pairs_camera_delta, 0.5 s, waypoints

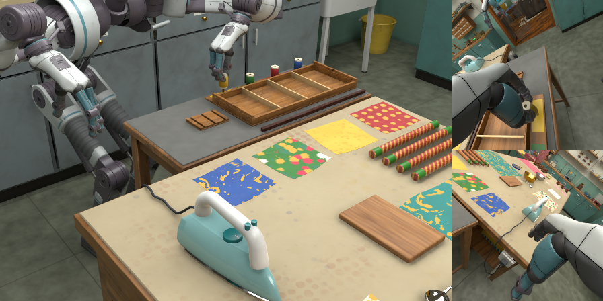R -357 -75 1338, 0 86 51, 80 31 -51, 119, tips 21 -14 152, 30 130 154, 6 130 155. L -12 -255 1853, -1 87 50, 53 -42 74, 19, tips 22 -38 153, 30 -76 154, 6 -78 154. Base. Camera 808, 0 -86 -51

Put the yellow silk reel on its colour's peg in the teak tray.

R: position x=+0 y=+0 z=+0 | L: position x=+0 y=+13 z=+8 rotation rx=+0.1 ry=+0.0 rz=+0.1 grip=-15 thumb thumb_x=+0 thumb_y=-8 thumb_z=-2 index index_x=+0 index_y=+4 index_z=-1 middle middle_x=+0 middle_y=+3 middle_z=-1
